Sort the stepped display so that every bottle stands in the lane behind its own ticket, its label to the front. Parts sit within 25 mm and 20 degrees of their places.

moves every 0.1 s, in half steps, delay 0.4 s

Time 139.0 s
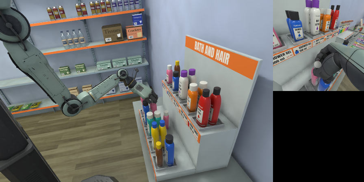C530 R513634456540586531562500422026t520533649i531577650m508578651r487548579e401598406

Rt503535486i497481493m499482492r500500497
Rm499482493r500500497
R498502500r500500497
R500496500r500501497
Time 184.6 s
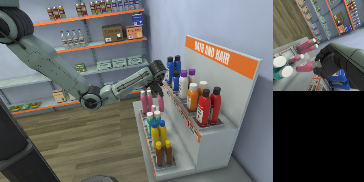C530 R521613445535593514463500593019t519536648i531575650m507573649r486551568e436587400

R448554515500482504500t505531489
R463574525500482502500m500487494
R479588530500484502500t505530489
R491590531502486500500
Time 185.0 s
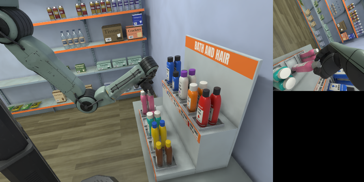C530 R505614445530594517451500587019t519535648i532575650m507573650r486552567e428591400

R499580526502490500500
R502564518500492498500
R503542508500496498500
R502524502
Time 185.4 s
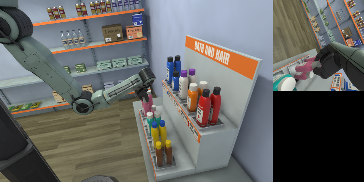C530 R500633451527594521441499581020t519535648i532575650m508573649r486552567e424593401

R500510498t504529490m499488495
hold
hold
hold
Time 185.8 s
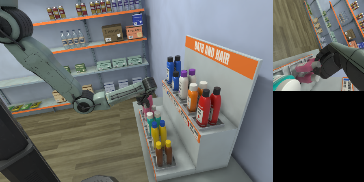C530 R500644454527594522438499578020t519535648i532575650m508573649r486552567e424592402

R500516502502500500500
R500532502504500500500
R500532500
R500522498t505529490
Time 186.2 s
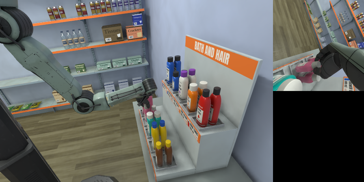C530 R500644453527594522438499579020t519535648i532575650m508573650r486552567e424593402

R498512500
hold
Ri496483494
hold
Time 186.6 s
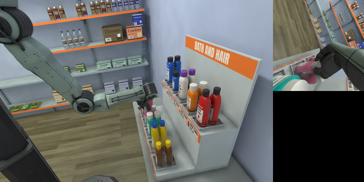C530 R500650454526593524438497578020t519535648i532575650m508573650r486552567e424593402

Rt504522493i497487496m500490496
R500502498t501508498i500495499m500497499
Rt500499500i501500500m500501500
R500502500i501500500
